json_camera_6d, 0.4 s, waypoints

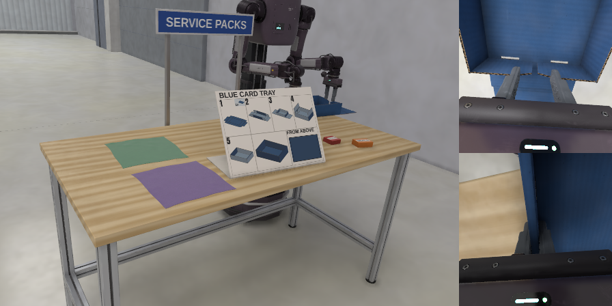R 353 -248 2042, -6 93 37, 87 -13 47, 9. L 595 -327 2156, -7 93 37, -49 -36 80, 46. Base. Camera 533, 7 -93 -37
{"right": {"position": [0.353, -0.248, 2.042], "rotation": [-0.488, -0.350, 0.800, 0.871, -0.129, 0.475], "gripper": 0.009}, "left": {"position": [0.595, -0.327, 2.156], "rotation": [-0.871, 0.129, -0.474, -0.487, -0.357, 0.797], "gripper": 0.046}, "base": [0.000, 0.000, 0.000]}

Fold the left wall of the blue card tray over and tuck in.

{"right": {"position": [0.352, -0.249, 2.042], "rotation": [-0.487, -0.356, 0.798, 0.871, -0.129, 0.474], "gripper": 0.022}, "left": {"position": [0.595, -0.326, 2.156], "rotation": [-0.871, 0.127, -0.475, -0.487, -0.356, 0.798], "gripper": 0.047}, "base": [0.000, 0.000, 0.000]}
